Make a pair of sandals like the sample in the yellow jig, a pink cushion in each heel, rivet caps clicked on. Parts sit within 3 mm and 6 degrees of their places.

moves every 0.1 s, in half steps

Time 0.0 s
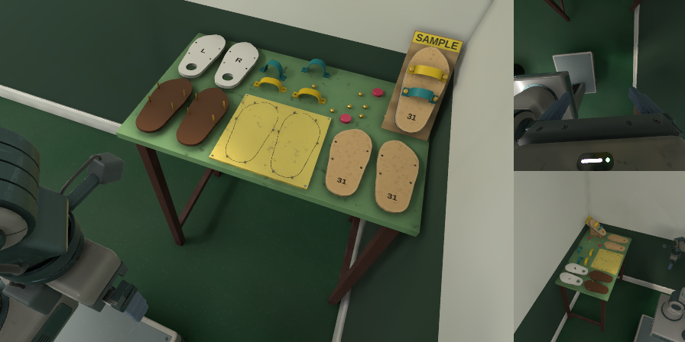C555 R457606278500600500592500461110e375524257

hold
B500500498
B501500492
B502500482
B503500472
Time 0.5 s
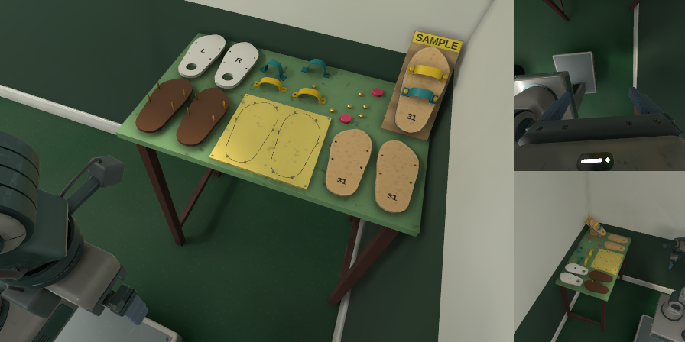C555 R458606277500600500591500459110e375524257

B504500463
R500500498 B505500456
B506500449
B507500442
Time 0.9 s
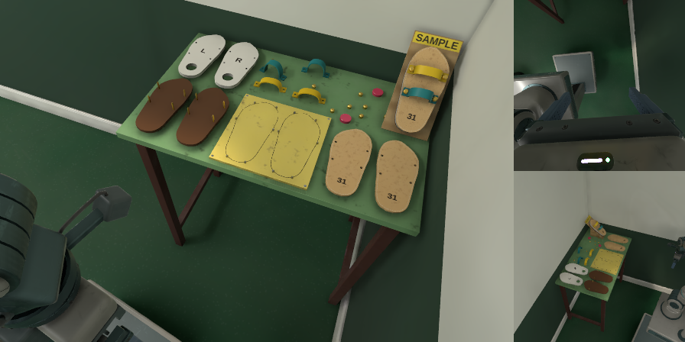C555 R459606269500600500586500449110e375524259

B507500435
B508499429
B508499424
B509499420
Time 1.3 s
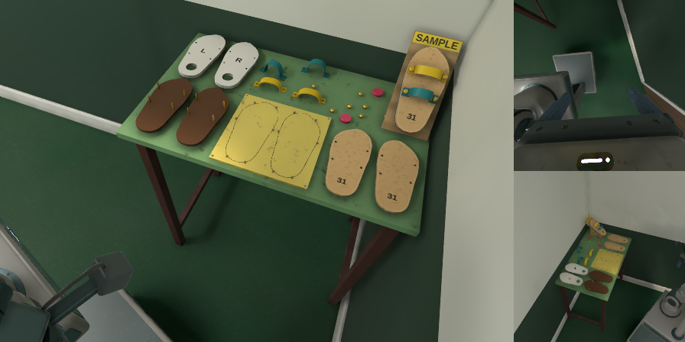C555 R459606255500600500574500433110e375524261

B509499417
B510499414
B510499413
B510499412
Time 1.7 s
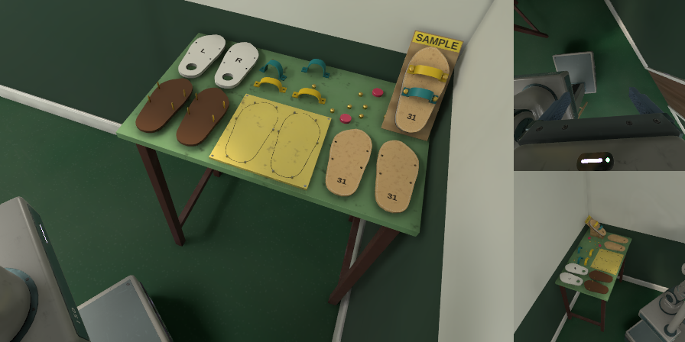C555 R456606238500600500556500417110e375524265

R500500498 B510499413
B510499414
R500500500 B509499416
B509499419
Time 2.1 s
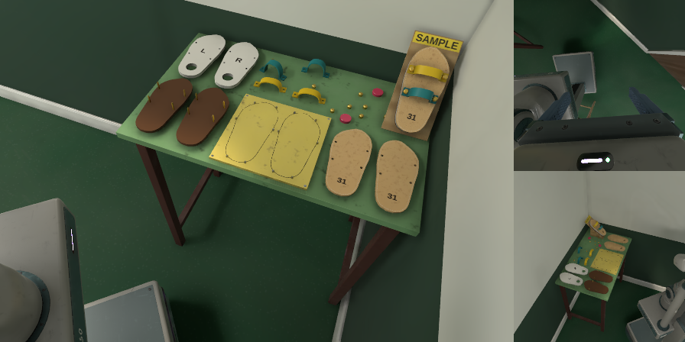C555 R448606222500600500534500406110e377524268

B508499423
B508499428
B507499434
B507499441
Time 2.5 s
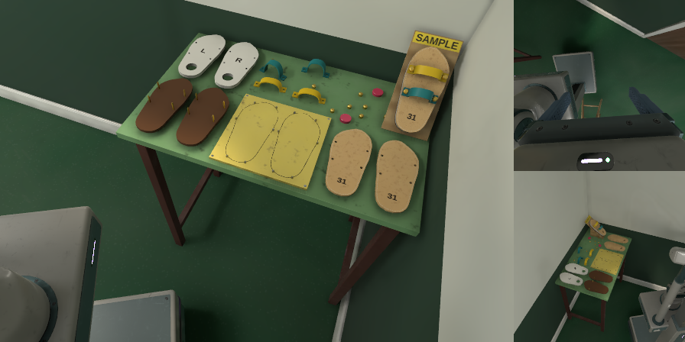C555 R439606211500600500513500401110e379524270

B506499448
B505499455
B504499463
R502500500 B503499471
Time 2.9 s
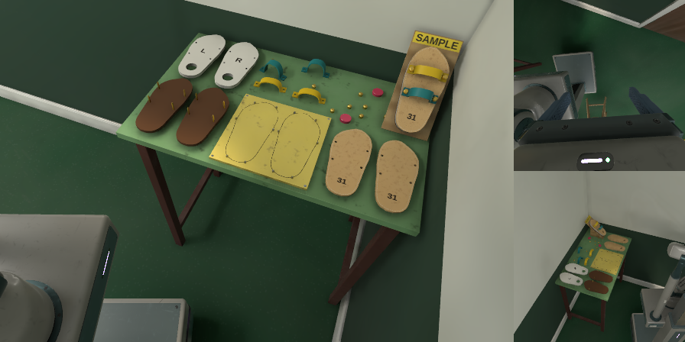C555 R432606204500600500500500400110e380524272

B502500480
B501500489
B501500498
R500500502 B504500507
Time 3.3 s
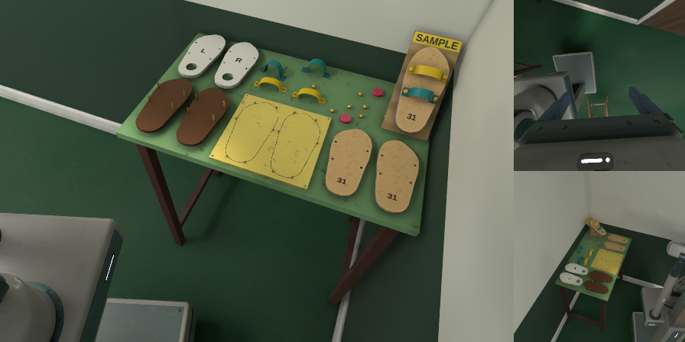C555 R430606203500600500496500400110e381524272

B509500518
B514500530
B518500540
R502500500 B523501549
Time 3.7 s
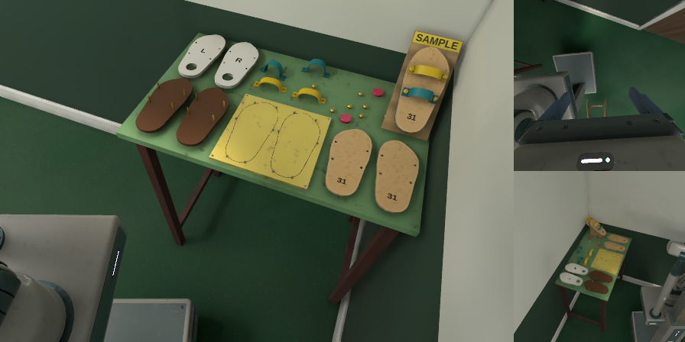C555 R440606206500600500503500400110e386524271

B527501558
B531502566
B534502572
B537503578
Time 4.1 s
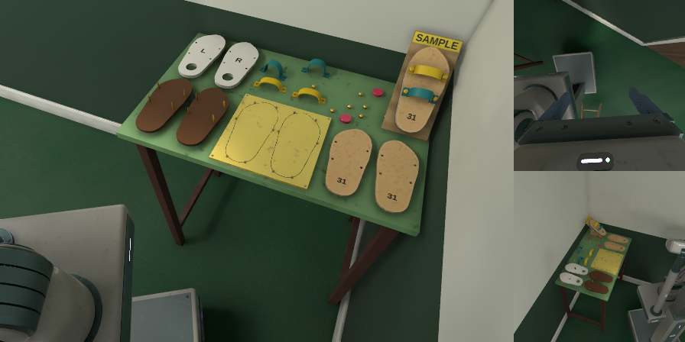C555 R463606216500600500519500402110e399524271

R502500502 B540503583
B541504587
B542504588
B543504588
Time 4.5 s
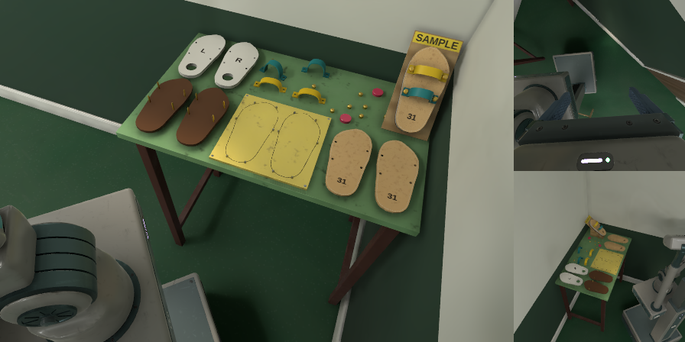C555 R489607233500600500539500408110e417524275

B543504586
B542504585
B540504583
B539504578
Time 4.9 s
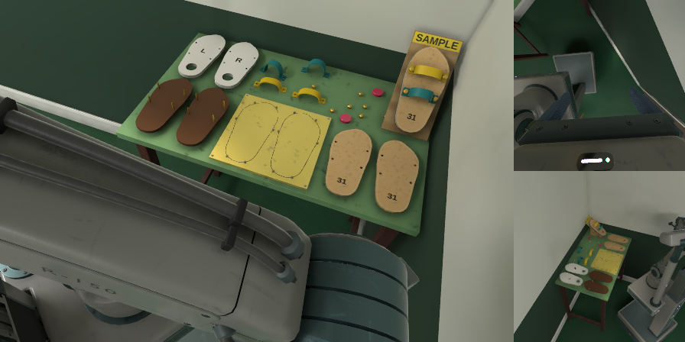C555 R517607264500600500563500422110e434524283

B537503572
B534503564
B530503558
B526502551
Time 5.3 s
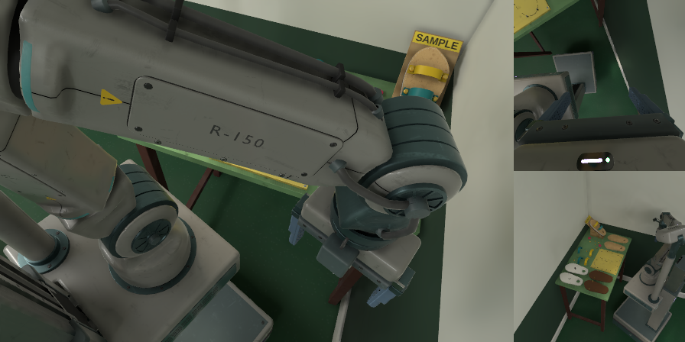C555 R531607290500600500577500436110e446524293

B522502542
R500498498 B517502532
B513501525
B508501515
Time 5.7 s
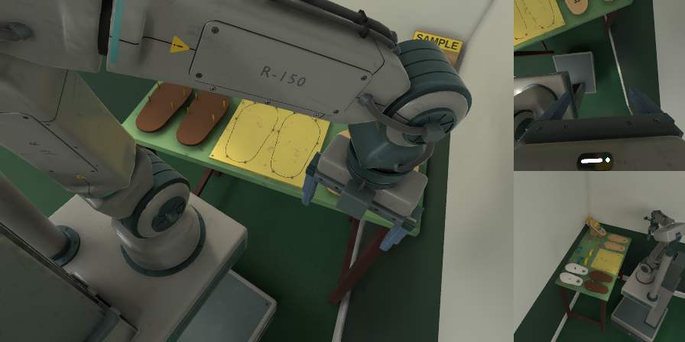C555 R536606305500600500583500445110e452524299

R500500498
hold
R498500498
hold
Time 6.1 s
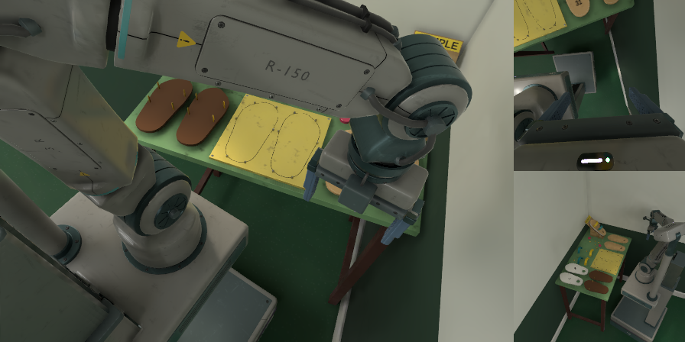C555 R537606306500600500584500445110e452524299

hold
hold
R500500502 B500500500
R504500514
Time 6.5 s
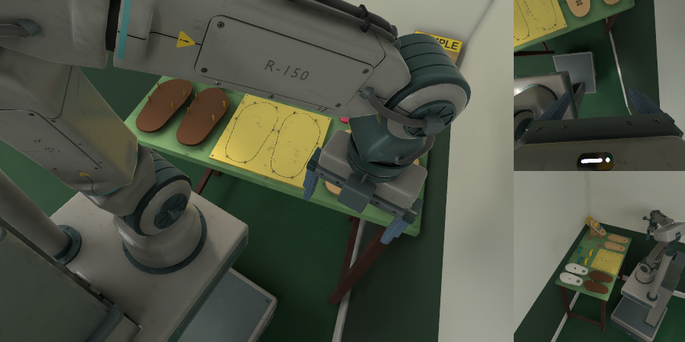C555 R537606306500600500584500446110e452524299

R512502542498498498500
R522504584496496496500
R521508630494494494500
R513514672494492492500
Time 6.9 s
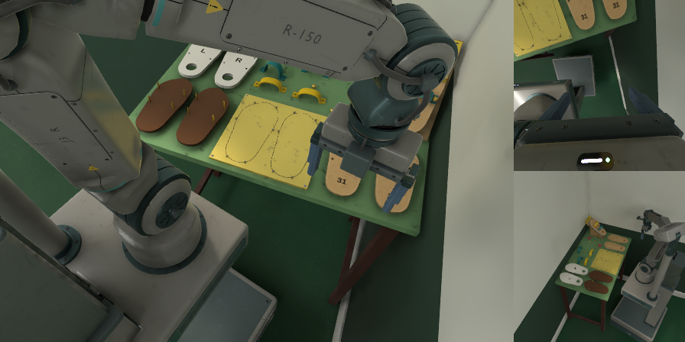C555 R540607322503600497585496448110e457523305

R491526708498490490500
R459538732500488492500
R417552742502488494500
R377564733504486498500
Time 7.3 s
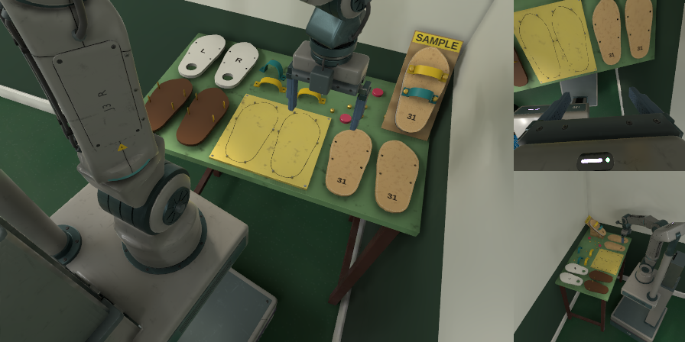C555 R533615368508600496589490455110e465521320

R339572711506488502500
R315574677506488506500
R305572637506490508500
R311566597504492510500
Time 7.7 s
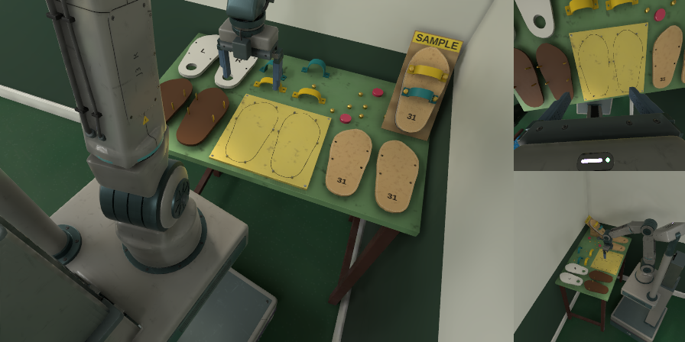C555 R498630406506600499592494462110e466523338

R336554561504494510500
R374542535502496510500
R418526518
R462512508
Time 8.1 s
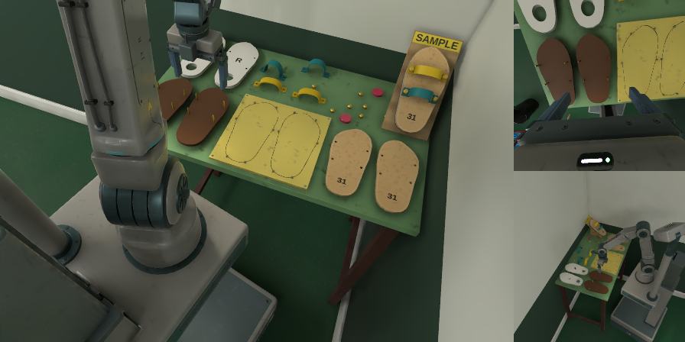C555 R471639415501600500594499465110e463524347

hold
R500500498
hold
hold
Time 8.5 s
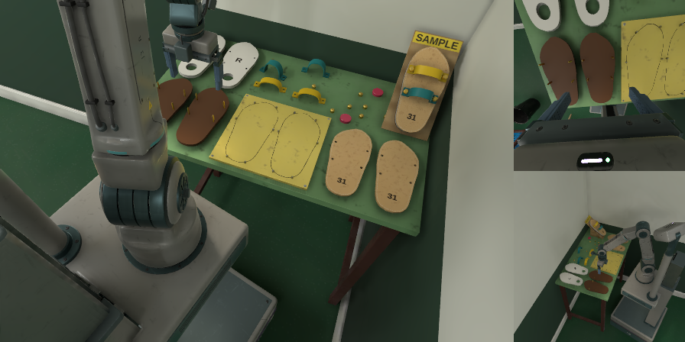C555 R469639415500600500594500465110e462525347

R500514500
R500536500500500502496
R502570502
R504596504
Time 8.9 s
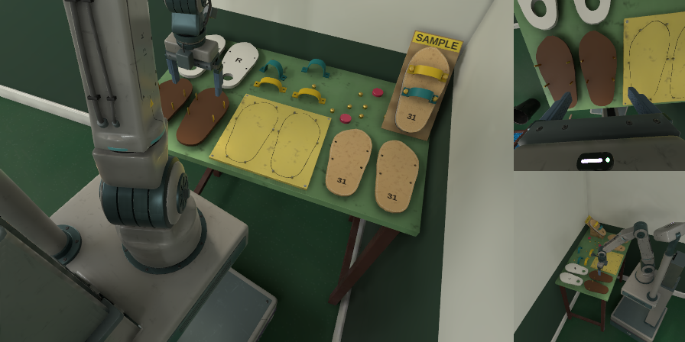C555 R469646415499600500593500464106e463526352

R502594504
R500572502
R500540500
R500516500
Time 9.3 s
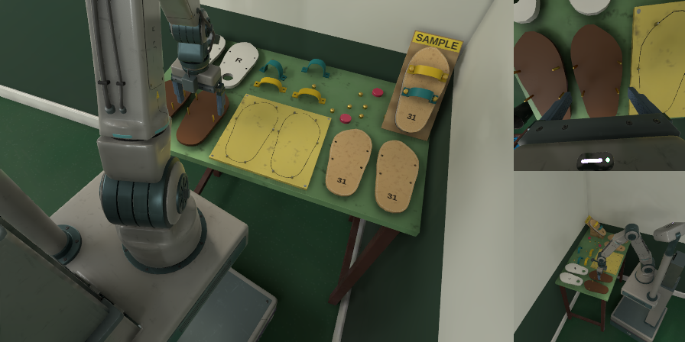C555 R470662416500600500594500465106e464531365

hold
hold
hold
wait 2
R502512500500498500500
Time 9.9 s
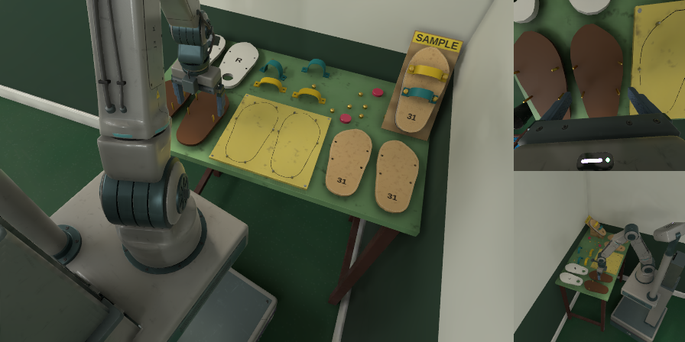C555 R470662416500600500594500465106e464532365

R502528498
R502542498
R500546500
R500530500
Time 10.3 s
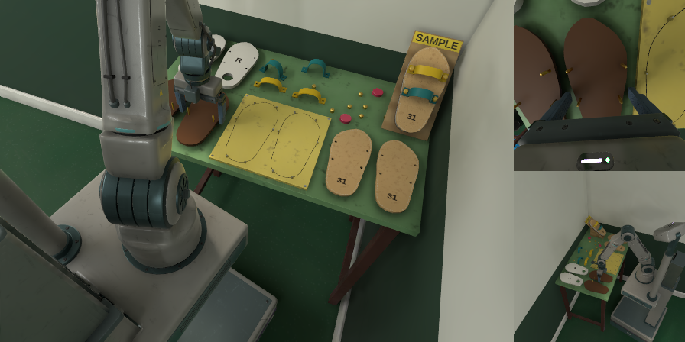C555 R470670416500600500594500465106e465535371

R500512500
hold
hold
R500500500500500500480
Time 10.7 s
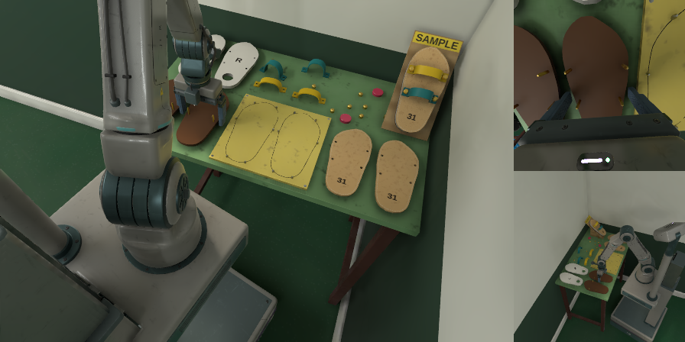C555 R470671416500600500594500465106e465536373

hold
hold
hold
hold
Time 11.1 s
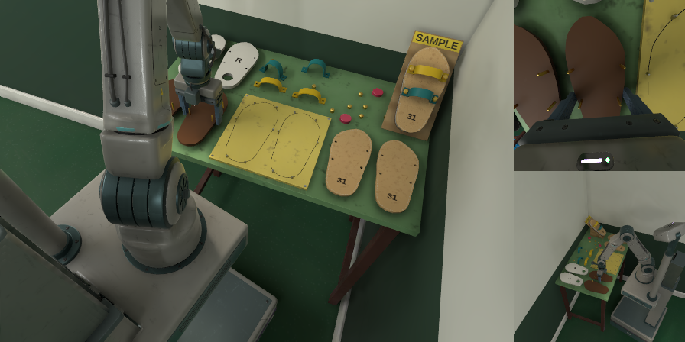C555 R470671416500600500594500465087e465536373

hold
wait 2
R508486498
R522474492
R554470480
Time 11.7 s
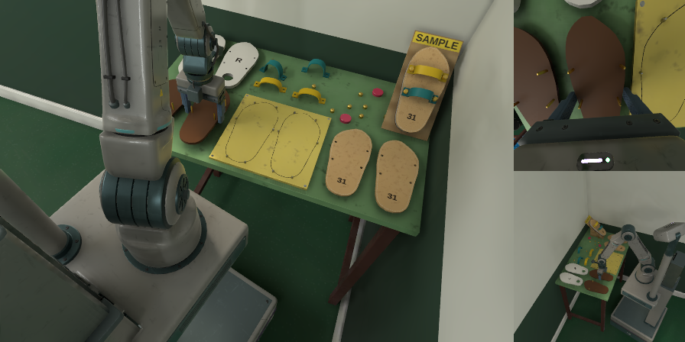C555 R473668415500600500594500466087e466534370

R586474470
R606482465
R610488461
R610492461
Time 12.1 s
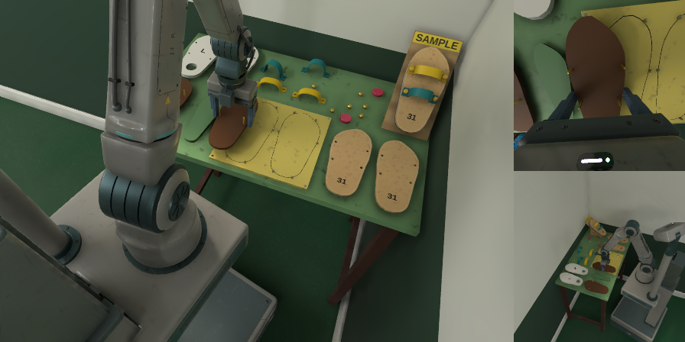C555 R494665407499600500594501465087e475532364

R612494461
R612496463
R612500461500500500500
R610502463
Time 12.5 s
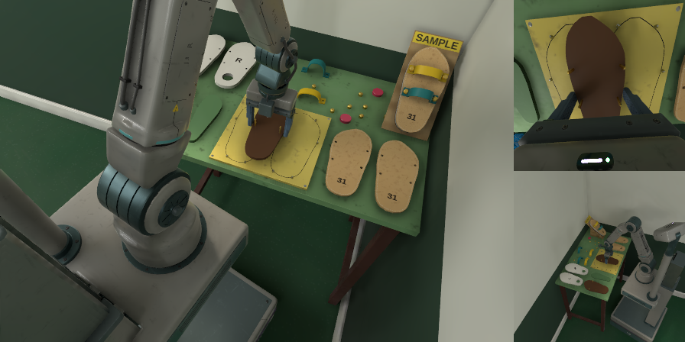C555 R517664399499600500594501466087e486533360

R604508463
R580514472
R552518482
R524512492
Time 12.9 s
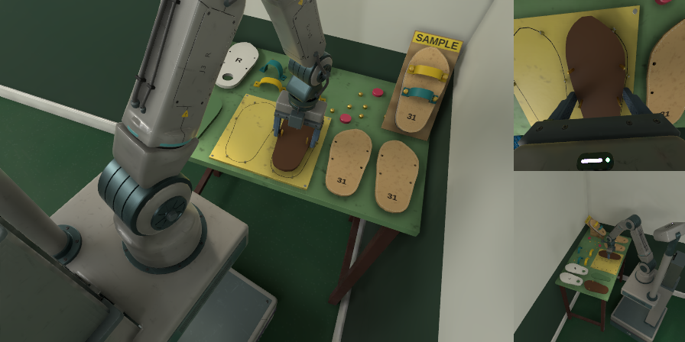C555 R532667393499600500594501466087e496536359

hold
R500498500
hold
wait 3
R500502500
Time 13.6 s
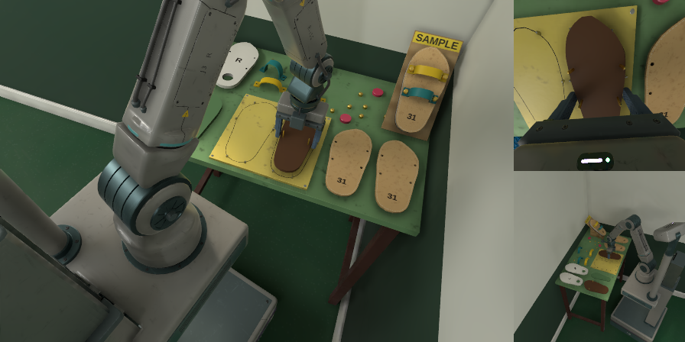C555 R533668393499600500594501466087e497536359

R502506498
R502510498
R500512500
R498514500
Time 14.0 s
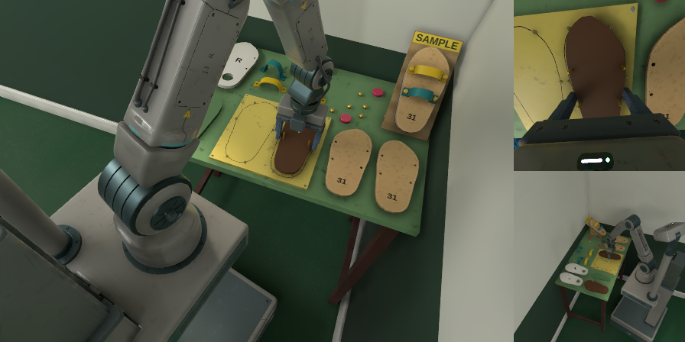C555 R533669393499600500594501466087e498537360

R500514500
hold
hold
hold
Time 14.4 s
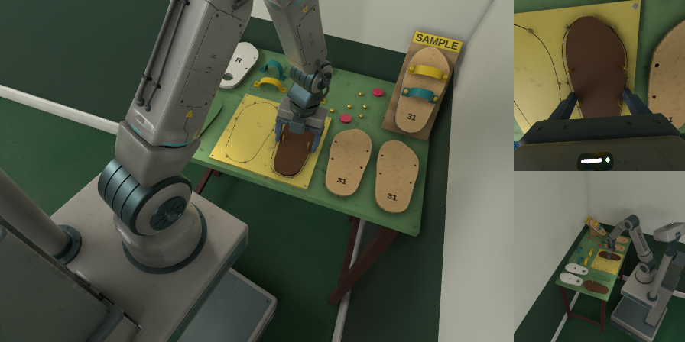C555 R533671393499600500594501466087e499538361

R498498500
hold
hold
R500500500500498500517
hold
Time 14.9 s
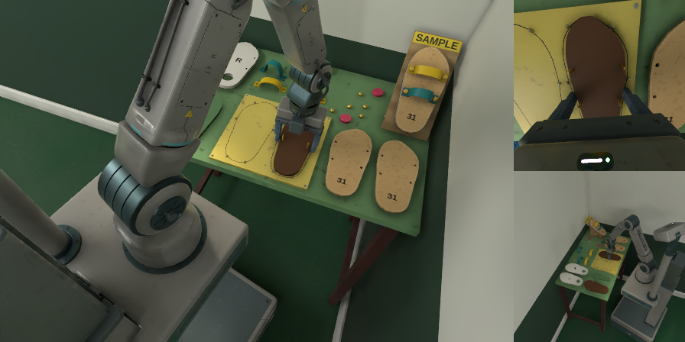C555 R533671393499600500594501466089e499538361

R500500500500500500500
hold
hold
hold
R500480500
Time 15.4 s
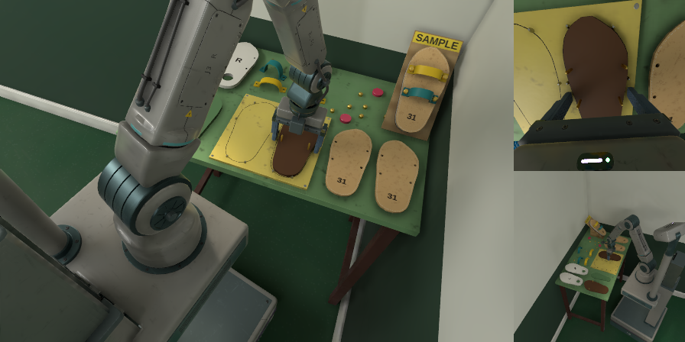C555 R533671393499600500594501466104e499538361

R500458500
R498432500
R492422502500500500503
R462440514
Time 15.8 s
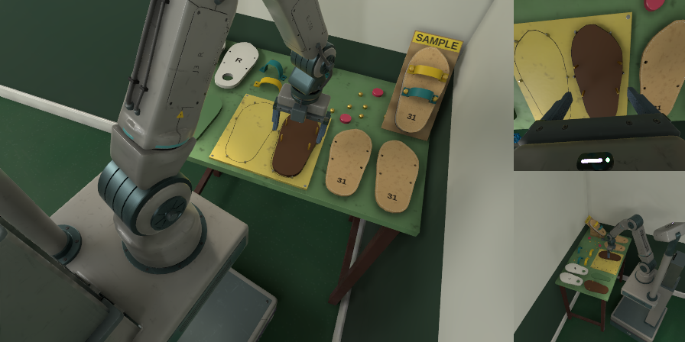C555 R532659393499600500594501466106e492532354

R430470526
R404490533
R396496537
R392500537
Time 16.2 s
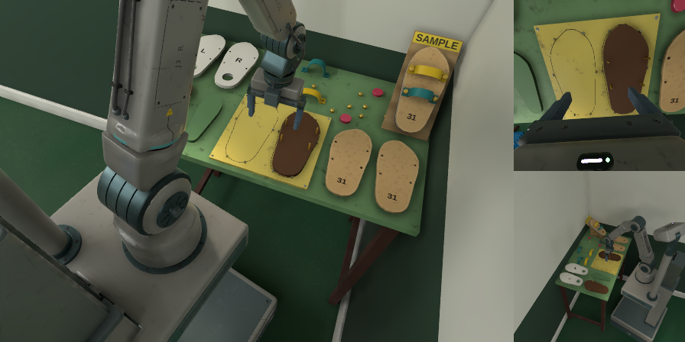C555 R515655400500600500594501466107e482529353

R392502539
R392502539
R392504537
R394504537
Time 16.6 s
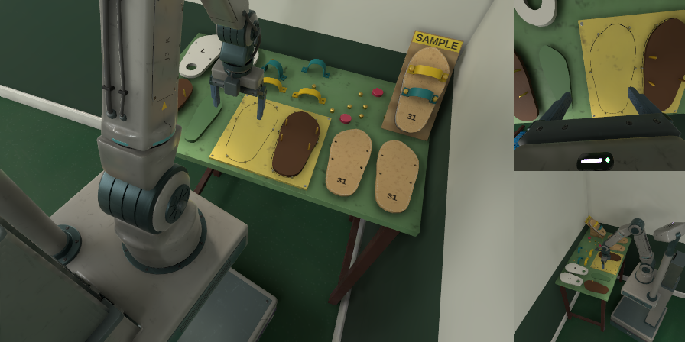C555 R492656408500600500594500466107e474528356

R394506539
R392506539
R392508539
R392508537
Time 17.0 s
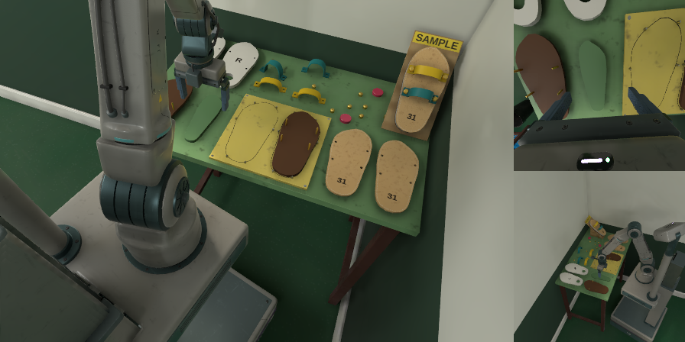C555 R470657416500600500594500466107e466530361

R394510537
R394514537
R400516537
R422518530
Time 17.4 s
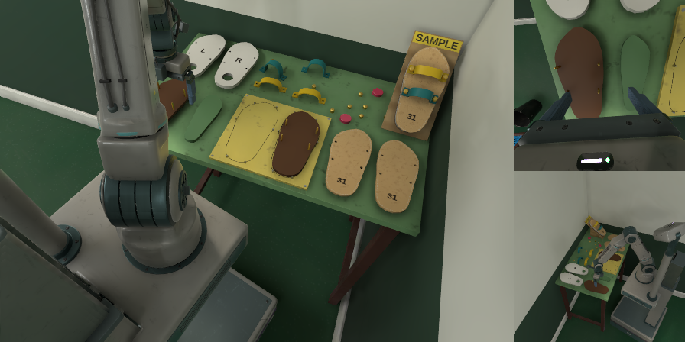C555 R448660424500600500594500466107e458533368

R450520518500500500500
R478514508
hold
hold
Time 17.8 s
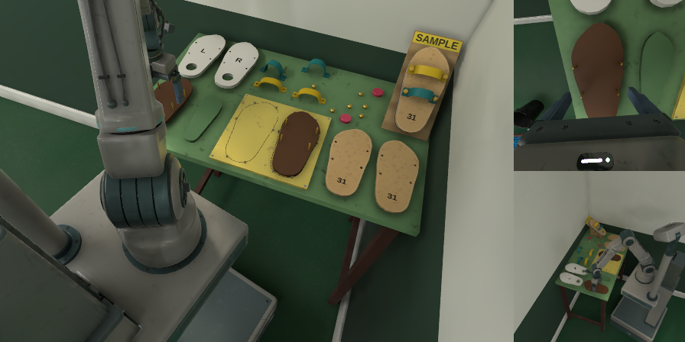C555 R441662427500600500594500466107e454536372

hold
hold
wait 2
R500512500
R500528500500502500500
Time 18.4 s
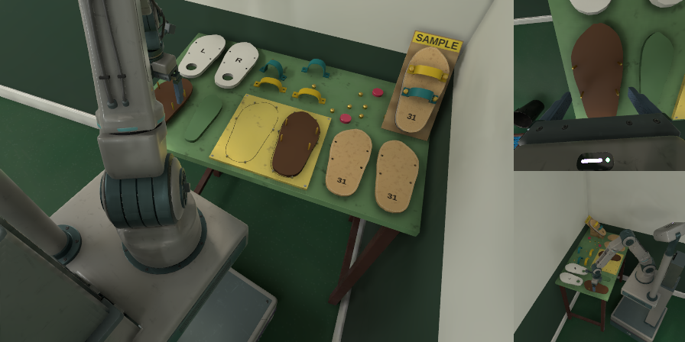C555 R441663427500600500594500466107e454536373

R500542500
R500546498
R500532498
hold
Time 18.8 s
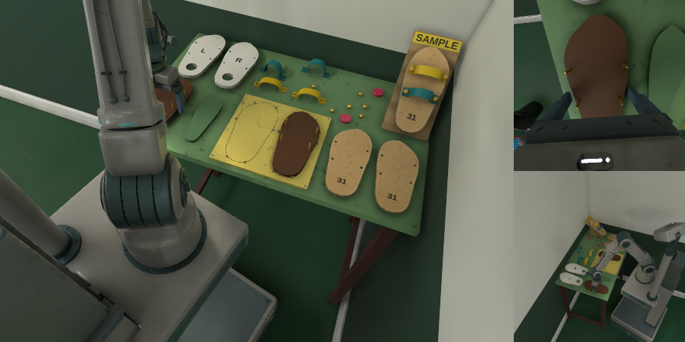C555 R441671426500600500594500465107e453540378

hold
R500498500500500500479
hold
hold
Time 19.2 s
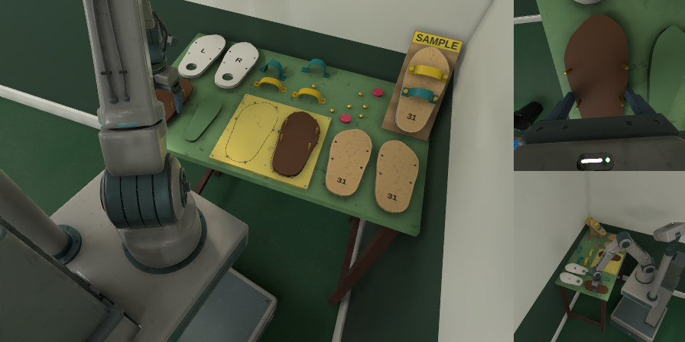C555 R441671426500600500594500465092e453540378

hold
hold
hold
hold
R508486498
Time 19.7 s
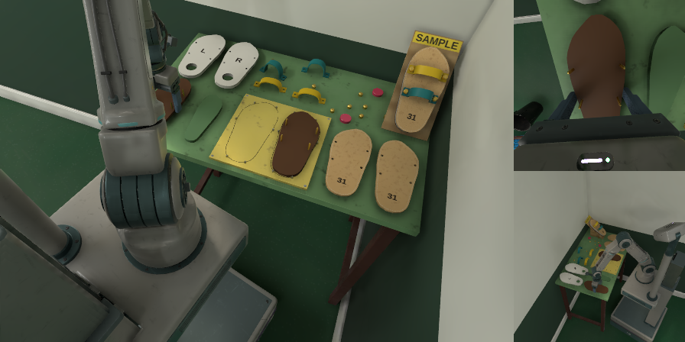C555 R441671426500600500594500465086e453540378

R522474492
R554470480
R584476470
R604482463
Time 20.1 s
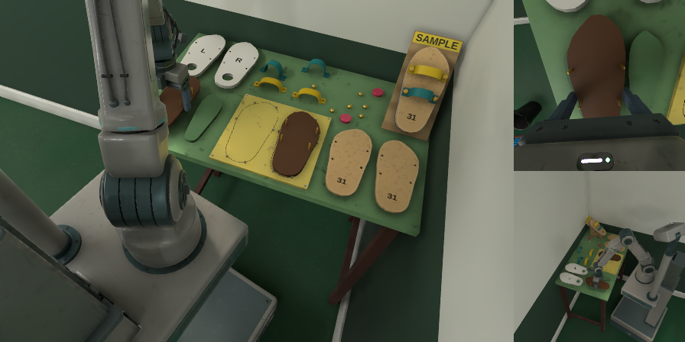C555 R451666423500600500594500465086e459536373

R610486461
R610492461
R610494461
R610496461
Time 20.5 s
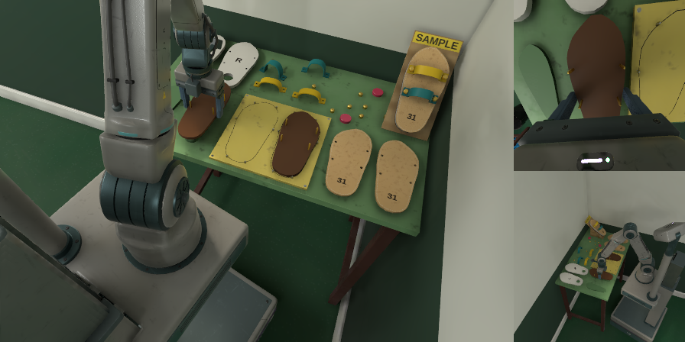C555 R474665415499600500594500465086e470532366

R610498459
R608502461
R604506463500500500500
R580514470
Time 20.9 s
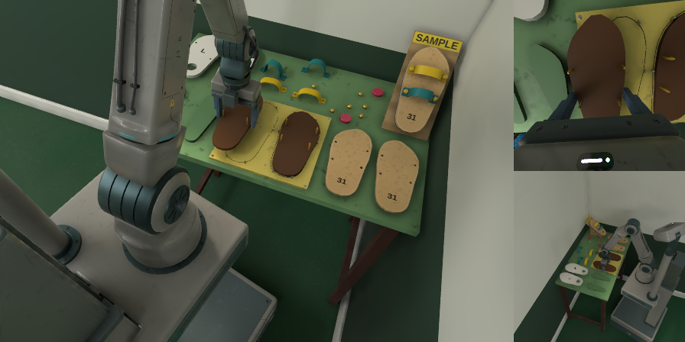C555 R496665406499600500594501465086e480532362

R552518482
R522512492
R508504498
hold
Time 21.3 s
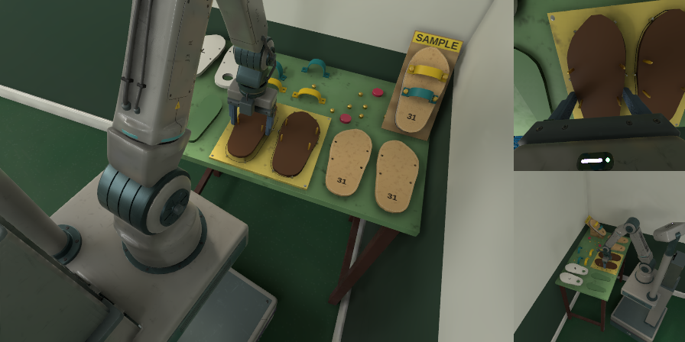C555 R503668404499600500594501465086e484533362

hold
hold
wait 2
R500502502
R498506502
